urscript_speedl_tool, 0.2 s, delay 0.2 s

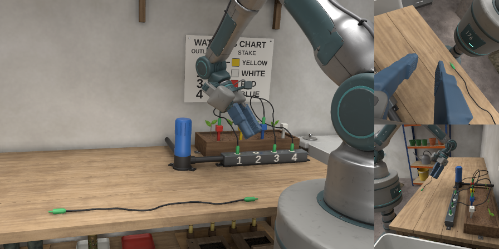R 197 239 972, 48 79 -39, -60 -3 -80, 42. Base. Camera 405, 1 22 98, 100 -3 0

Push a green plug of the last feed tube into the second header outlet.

speedl(in_tool([0.003, 0.097, 0.073, 0.43, 0.38, -0.41]), a=5)
rq_move(136)
set_base([0.000, 0.000, 0.00])
